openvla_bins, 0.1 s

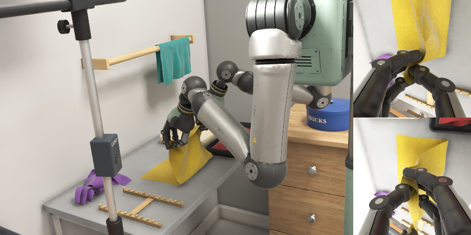R 88 28 1457, -38 80 46, 83 51 -22, 0, tips 0 -2 145, 23 -4 144, 0 13 149, -23 -1 144. L -12 88 1314, -28 75 60, 69 59 -42, 0, tips 0 3 145, 23 4 144, 0 -14 148, -23 1 144. Base. Camera 1393, -9 -95 -31

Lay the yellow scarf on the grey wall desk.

124 131 133 126 132 124 0 128 128 128 128 128 128 128 128 128 128 128 128 124 132 133 122 128 123 1 128 128 128 128 128 128 128 128 128 128 128 128 128 128 128
